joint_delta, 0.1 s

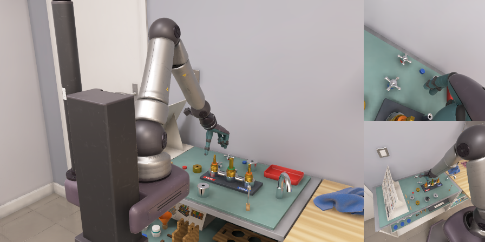R joints -22 37 -16 112 57 -5 -35, 563 59 151, 0 0 -100, 98 -18 0, 96, tips 16 -11 123, 23 105 124, 6 103 126, -10 40 65, -21 39 59. Torso joints 737. Base. Camera -608 -609 724, 77 56 -32, 58 -81 -1

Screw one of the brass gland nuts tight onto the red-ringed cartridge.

Rt499500500i500500500m500504500r500500501l501500500 B500500500
